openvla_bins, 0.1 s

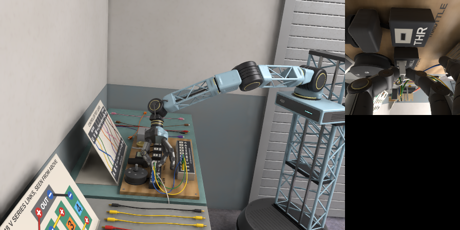R -82 225 1543, -3 93 -36, 100 4 2, 7, tips 0 -17 175, 30 81 178, 0 13 178, -30 80 178. Base. Camera 1612, 8 -94 -32

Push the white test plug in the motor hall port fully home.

128 126 128 128 128 128 0 128 128 128 128 128 128 128 128 128 128 128 128 128 128 128
